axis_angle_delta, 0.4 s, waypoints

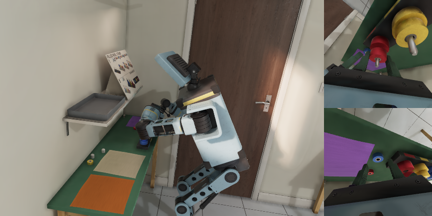R 405 -345 52, 41 29 -86, -57 82 0, 56. L 414 -231 84, 23 -45 -86, 88 47 -1, 45. Base. Camera 162 1384 804, 10 -94 -33, -99 -13 9

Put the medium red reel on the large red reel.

right position: 0.0 0.0 0.0; rotation: -0.25 -0.69 -0.68 0.1
left position: -0.1 0.1 -1.1; rotation: 0.82 0.56 0.05 0.3; gripper: 4.0
base: 0.0 0.0 0.0
